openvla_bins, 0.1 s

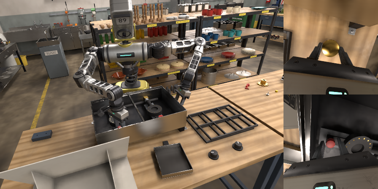R -111 174 898, 6 87 50, -71 -31 63, 40. L 249 68 1190, -26 89 38, -32 -45 83, 54. Base. Camera 689, -6 -87 -50

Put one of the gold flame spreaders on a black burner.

128 128 128 128 128 128 0 128 128 128 128 128 128 102 128 128 128
